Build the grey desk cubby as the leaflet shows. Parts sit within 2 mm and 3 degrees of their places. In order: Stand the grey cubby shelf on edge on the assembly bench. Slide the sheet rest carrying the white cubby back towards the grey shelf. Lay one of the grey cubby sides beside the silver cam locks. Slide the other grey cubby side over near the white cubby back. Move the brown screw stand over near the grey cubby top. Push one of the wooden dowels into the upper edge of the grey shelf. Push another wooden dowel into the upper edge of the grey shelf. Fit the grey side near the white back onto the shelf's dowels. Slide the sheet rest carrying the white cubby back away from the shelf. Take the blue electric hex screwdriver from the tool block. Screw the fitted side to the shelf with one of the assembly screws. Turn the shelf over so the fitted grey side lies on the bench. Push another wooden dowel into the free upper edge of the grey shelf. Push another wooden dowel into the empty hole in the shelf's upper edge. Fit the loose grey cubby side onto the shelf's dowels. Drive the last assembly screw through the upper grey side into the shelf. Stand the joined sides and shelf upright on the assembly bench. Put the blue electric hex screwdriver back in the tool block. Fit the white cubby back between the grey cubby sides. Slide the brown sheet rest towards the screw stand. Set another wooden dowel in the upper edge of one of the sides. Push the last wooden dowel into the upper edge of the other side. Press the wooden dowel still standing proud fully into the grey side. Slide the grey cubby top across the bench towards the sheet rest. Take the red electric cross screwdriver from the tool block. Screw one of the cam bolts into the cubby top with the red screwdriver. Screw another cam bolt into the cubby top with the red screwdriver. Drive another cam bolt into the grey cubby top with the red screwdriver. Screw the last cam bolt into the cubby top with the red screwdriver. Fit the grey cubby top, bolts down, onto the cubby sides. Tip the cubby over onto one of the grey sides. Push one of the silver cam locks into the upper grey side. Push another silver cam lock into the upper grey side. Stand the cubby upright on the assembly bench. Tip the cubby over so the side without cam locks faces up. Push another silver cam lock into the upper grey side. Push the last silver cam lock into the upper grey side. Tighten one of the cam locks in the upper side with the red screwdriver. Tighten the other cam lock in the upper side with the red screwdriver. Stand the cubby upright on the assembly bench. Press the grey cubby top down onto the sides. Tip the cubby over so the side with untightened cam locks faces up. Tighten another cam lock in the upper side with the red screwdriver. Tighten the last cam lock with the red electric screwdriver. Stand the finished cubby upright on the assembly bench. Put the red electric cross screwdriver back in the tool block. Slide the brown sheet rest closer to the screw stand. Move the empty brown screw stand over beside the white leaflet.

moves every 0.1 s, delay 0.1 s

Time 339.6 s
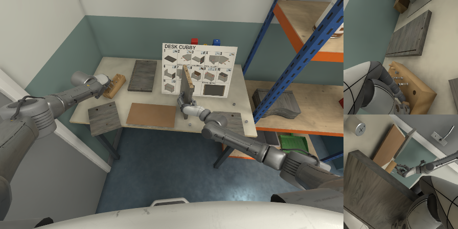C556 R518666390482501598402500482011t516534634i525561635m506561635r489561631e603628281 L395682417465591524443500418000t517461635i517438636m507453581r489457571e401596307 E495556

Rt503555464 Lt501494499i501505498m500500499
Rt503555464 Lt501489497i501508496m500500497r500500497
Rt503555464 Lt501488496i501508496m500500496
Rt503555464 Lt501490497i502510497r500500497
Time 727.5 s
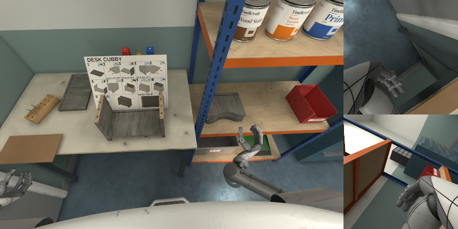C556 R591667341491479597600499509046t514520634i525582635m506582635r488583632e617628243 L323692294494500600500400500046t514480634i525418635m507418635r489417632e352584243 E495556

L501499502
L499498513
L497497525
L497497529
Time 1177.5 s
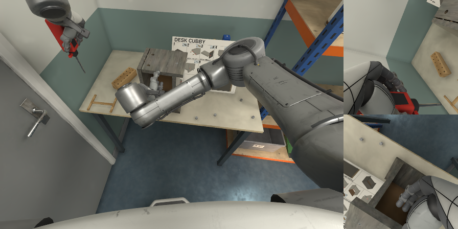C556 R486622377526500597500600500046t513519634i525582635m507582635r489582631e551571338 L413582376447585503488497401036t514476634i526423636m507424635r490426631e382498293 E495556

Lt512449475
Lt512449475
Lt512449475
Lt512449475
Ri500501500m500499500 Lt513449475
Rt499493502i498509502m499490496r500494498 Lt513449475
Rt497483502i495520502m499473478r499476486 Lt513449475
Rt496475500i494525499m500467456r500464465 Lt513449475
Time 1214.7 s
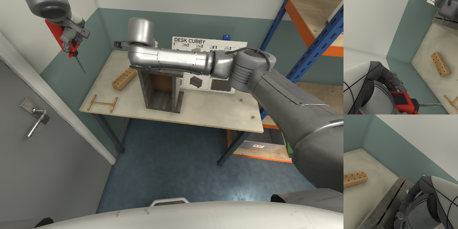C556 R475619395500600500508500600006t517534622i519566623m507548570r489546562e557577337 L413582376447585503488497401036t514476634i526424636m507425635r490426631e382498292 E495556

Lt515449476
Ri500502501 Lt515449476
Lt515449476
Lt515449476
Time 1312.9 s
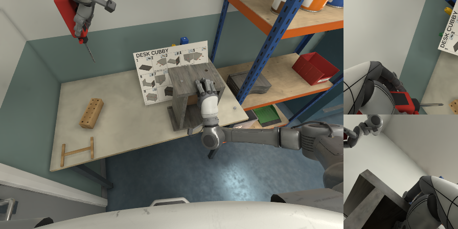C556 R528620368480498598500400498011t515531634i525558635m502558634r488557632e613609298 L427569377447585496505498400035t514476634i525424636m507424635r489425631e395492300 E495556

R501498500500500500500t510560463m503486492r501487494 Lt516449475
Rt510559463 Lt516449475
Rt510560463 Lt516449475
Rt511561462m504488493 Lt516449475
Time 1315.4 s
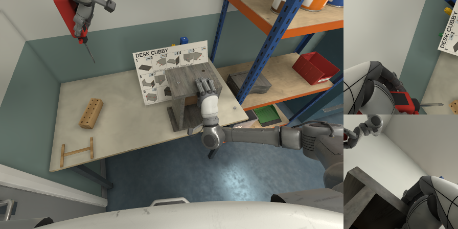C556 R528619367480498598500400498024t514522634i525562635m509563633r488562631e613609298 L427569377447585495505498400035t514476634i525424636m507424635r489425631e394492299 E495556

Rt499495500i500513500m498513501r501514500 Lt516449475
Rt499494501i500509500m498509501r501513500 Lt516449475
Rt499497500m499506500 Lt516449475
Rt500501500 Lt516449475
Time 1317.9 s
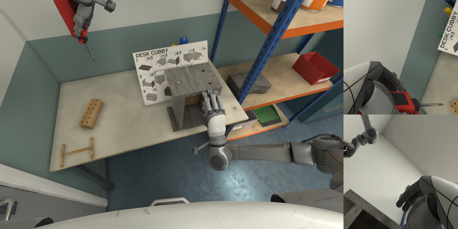C556 R532621348481499598500400499047t513519634i524582636m506581635r489582631e619611288 L427568377447585495505498400035t514476634i525424636m506424635r489425631e394492299 E495556

Rt496476499i493524498m501473453r500463452 Lt516449475
Rt498483497i495515497m501486465r500479454 Lt516449475
Rt499492498r501495468 Lt516449475
Rm500498493r501501488 Lt516449475
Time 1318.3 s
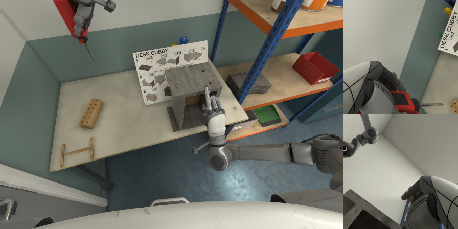C556 R532621348481499598500400499070t509493634i517610635m506548589r488543586e619611288 L427569377447585495505498400035t514476634i525424636m506424635r489425631e394492299 E495556

Rt500499500m500500495r501500494 Lt516449475
R502500498499500500500t500501500i499495501 Lt516449475
R511505492495499497500t501504500i500491501 Lt516449475
R521509486491498493500t501507501i500489501m500500499r500500499 Lt516449475
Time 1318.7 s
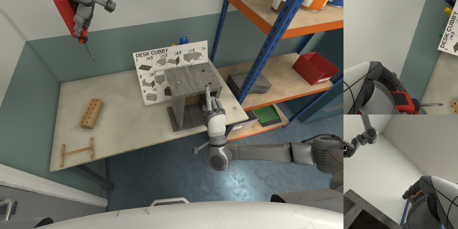C556 R532621348481499598500400499072t509491633i517611635m506547581r489544572e620611288 L427569377447585495505498400035t514476634i525424636m506424635r489425631e394492299 E495556

R530513481489498490500t502509500i500490500 Lt516449475
R534515479488498489500t502510500i500490498 Lt516449475
R536516480487497489500t502511499i500489494e533465484 Lt516449475
R534516482486497489500t502510496i500489491e529462487 Lt516449475
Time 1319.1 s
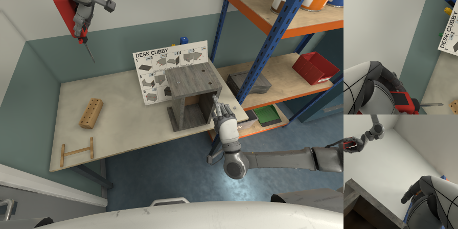C556 R543627342479516596487402514054t511501634i516596635m506547580r489544571e632602281 L427568377447585495505498400035t514476634i525424636m506424635r489425631e394492299 E495556

R531517490486497489500t503510492i500490490 Lt516449475
R529518496486497489500t502510490i500491494 Lt516449475
R527519505486497489500t502510492i500491497 Lt516449475
R524520512486498489500t502510496i501490500 Lt516449475
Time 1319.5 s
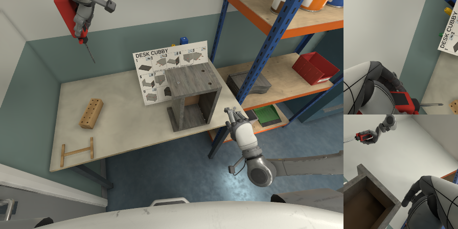C556 R557636337479539590471410532033t513515626i517582624m506547580r489544571e642587276 L427569377447585495505498400035t514476634i525424636m506424635r489425631e394492300 E495556

R521521520485498489500t502508499i501495500 Lt516449475
R520522525485497489500i501495500 Lt516449475
R519521528485497490500t500504500 Lt516449475
R519521527485497490500t501504500 Lt516449475
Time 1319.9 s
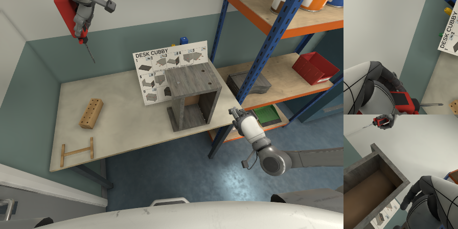C556 R566646345483559579456424548019t515525623i518573624m507547580r489544571e646576278 L427569377447585495505498400035t514476634i525424636m506424635r489425631e394492300 E495556

R519521527485498489500t501505500 Lt516449475
R519521528485498488500t500502499i500497499e496486517 Lt516449475
R519521529486498488500t500504499i500494498m500500497r500500497e494488520 Lt516449475
R519520530486497488500t500501500i499500500m500500501r500499500 Lt516449475
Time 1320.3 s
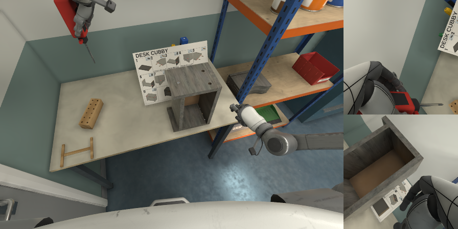C556 R574657356491576564444443560013t516530622i518571624m507547580r489544571e645569282 L427569377447585495505498400035t514476634i525424636m506424635r489425631e394492299 E495556

R519520531486498488500m500500501r500500501 Lt516449475
R519518531487498488500i500503501 Lt516449475
R519518532487498487500 Lt516449475
R519518533487498486500 Lt516449475
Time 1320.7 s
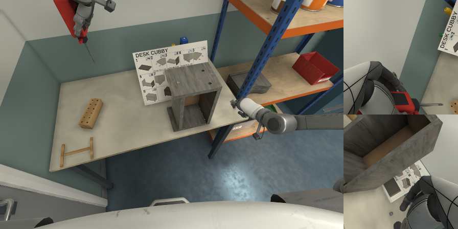C556 R583666369503587549434465567012t516531622i518571624m507547580r489543572e642566290 L427568377447585495505498400035t514476634i525424636m506424635r489425631e394492299 E495556

R518518533487498486500 Lt516449475
R518518533488499487500 Lt516449475
R515518531491499489500 Lt516449475
R513519529494499492500e485546499 Lt516449475
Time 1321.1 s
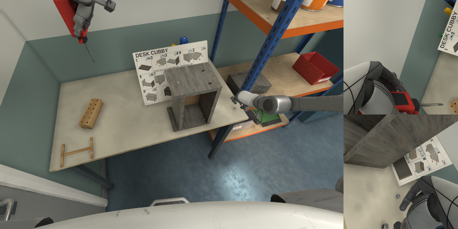C556 R592675382519593533428491569012t516531622i518571624m507547580r489544572e635569299 L427568377447585495505498400035t514476634i525424636m506424635r489425631e394492299 E495556

R510518521496500496500e486549494 Lt516449475
R507514514 Lt516449475
R502507507 Lt516449475
Lt516449475
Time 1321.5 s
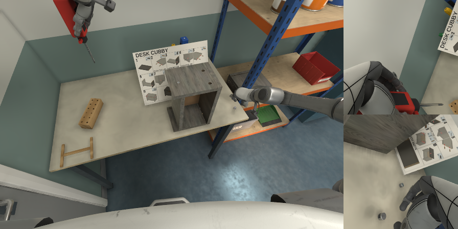C556 R596682392525593526427500569012t516531622i518571624m507547580r489544572e630584298 L427568377447585495505498400035t514476634i525424636m506424635r489425631e394492299 E495556

R499499499 Lt516449475
Lt516449475
Lt516449475
R497499498501503500500 Lt516449475
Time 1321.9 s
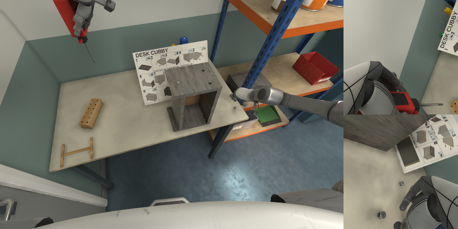C556 R596683393525593527427500569012t516531622i518571624m507547580r489544572e630586298 L427568377447585495505498400035t514476634i525424636m506424635r489425631e394492299 E495556

R496500498500505500500 Lt516449475
R493501498500506499500e486467535 Lt516449475
R494501497500507500500e478455545 Lt516449475
R492500496500507501500e470456547 Lt516449475
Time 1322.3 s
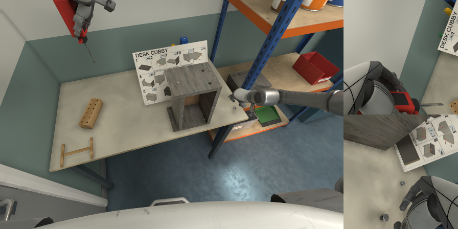C556 R594684393527593525432500573012t516531622i518571624m507547580r489544572e627579305 L427568377447585496505498400035t514476634i525424636m506424635r489425631e394492299 E495556

R498499495499508500500e465464543 Lt516449475
R504497496500509498500e470474532 Lt516449475
R506497497500509498500 Lt516449475
R502502495500511498500 Lt516449475
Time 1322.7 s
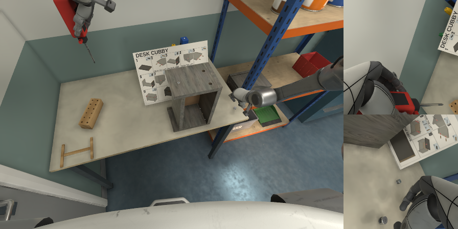C556 R595683392529593523441499581012t516531622i518571624m507547580r489544572e616563321 L427569377447585495505498400035t514476634i525424636m506424635r489425631e394492298 E495556

R499503496500514499500e480496514 Lt516449475
R498505496500515499500e484502510 Lt516449475
R498508496500513499500e490510505 Lt516449475
R498511496500508499500e494514501 Lt516449475
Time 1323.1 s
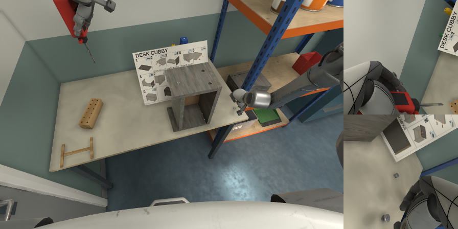C556 R595685391534593516458499591012t516531622i518571624m507547580r489544572e610560326 L427569377447585495505498400035t514476634i525424636m506424635r489425631e394492299 E495556

R499514497e500521496 Lt516449475
R499514498e502522494 Lt516449475
R500513498e502522494 Lt516449475
R499508498e500515496 Lt516449475
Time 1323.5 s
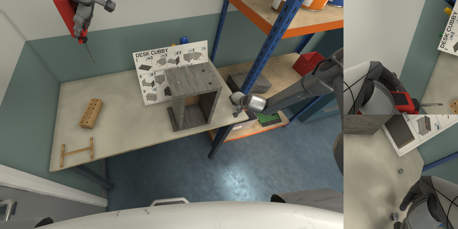C556 R595691391535593514462500593012t516531622i518571624m507547580r489544572e610566325 L427568377447585495505498400035t514476634i525424636m506424635r489425631e394492299 E495556

Re498507499 Lt516449475
R499499499 Lt516449475
Lt516449475
Lt516449475
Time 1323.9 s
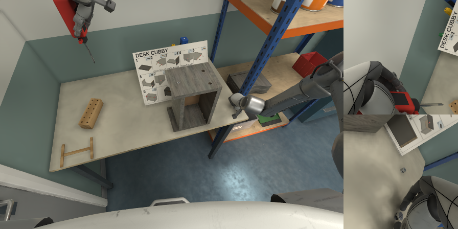C556 R595693391535593515462500593012t516531622i518571624m507547580r489544572e610569324 L427569377447585495505498400035t514476634i525424636m506424635r489425631e394492299 E495556

Lt516449475
Lt516449475
R499498499 Lt516449475
Lt516449475
Lt516449475
Lt516449475
Lt516449475
Rt501502500i500498500 Lt516449475
Rt501505500i500495500 Lt516449475
Rt501505500i500495500 Lt516449475r500507498
Rt501505500i500495500 Lt516449475
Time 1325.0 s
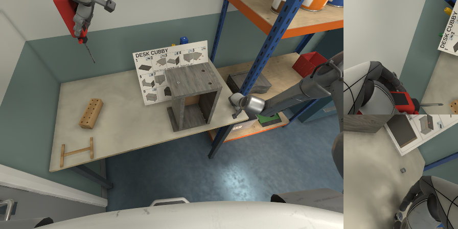C556 R595693391535593515462500593009t517532622i518569624m507547580r489544572e610569324 L427568377447585495505498400035t514476634i525424636m506424635r489425631e394492299 E495556

Rt501505500i501495500 Lt516449475
Rt501505500i501495500 Lt516449475
Rt500501499i500498499 Lt516449475
Rt500503498i500496497m500500499r500500498 Lt516449475
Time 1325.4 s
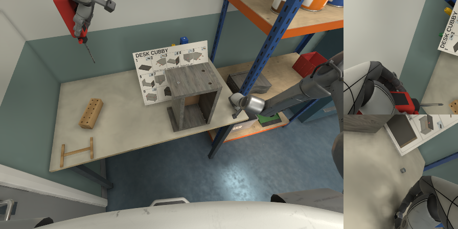C556 R595693391535593515462500593002t517537623i519565625m507547580r489544572e610569324 L427568377447585495505498400035t514476634i525424636m506424635r489425631e394492299 E495556

Rt500505498i500495497m500500496r500500497 Lt516449475
Ri501495498r500500497 Lt516449475
Rm500500496r500500497 Lt516449475
Rm500500497r500500497 Lt516449475
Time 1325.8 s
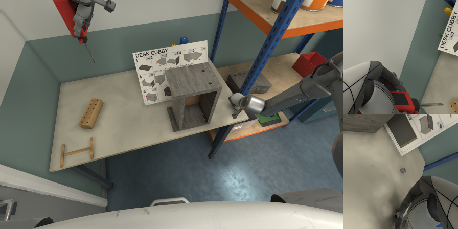C556 R595693391535593515462500593001t518538622i519564623m507547577r489544569e610569324 L427568377447585495505498400035t514476634i525424636m506424635r489425631e394492299 E495556

Rt500504499m500500497r500500497 Lt516449475
R499497499m500500497r500500497 Lt516449475
R499494499e501499499 Lt516449475
R500490499m500501497r500501497e504497498 Lt516449475
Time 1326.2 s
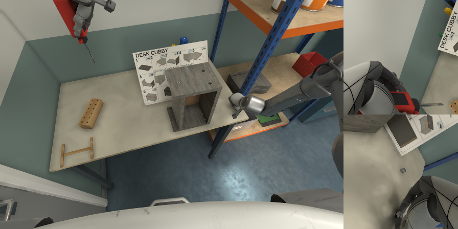C556 R595693391535593515462500592001t518538622i519564624m507547573r489544565e610569324 L427568377447585495505498400035t514476634i525424636m506424635r489425631e394492299 E495556

R500488498500501500500e505496498 Lt516449475
R499486498e505493498 Lt515449475
R499481498500500500500r500501499e508490497 Lt515449475
R498475497500498500500e512487495 Lt515449475
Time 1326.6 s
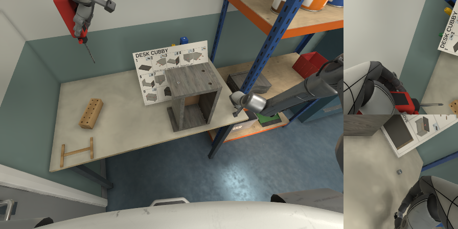C556 R595689391535593514463500593002t518538622i519564624m507548570r489545563e613566323 L427569377447585495505498400035t514476634i525424636m506424635r489425631e394492299 E495556

R496470493500494501500e520484488 Lt515449475
R492466488499489502500e527484480 Lt515449475
R490463482498485502500e528482478 Lt515449475
R488460479498482503500e526478478 Lt515449475
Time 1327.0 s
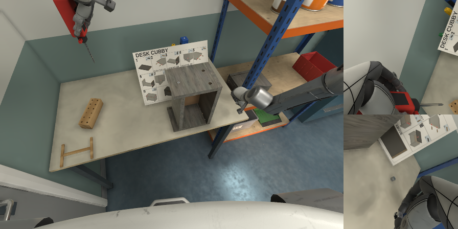C556 R593677388533593517455500589002t518538622i519564624m507548570r489546562e621559317 L427568377447585495505498400035t514476634i525424636m506424635r489425631e394492298 E495556

R487459478498480504500e524475477 Lt515449475
R487459478498480504500e523479477 Lt515449475
R487460478498480504500 Lt515449475
R486460478497480504500 Lt515449475
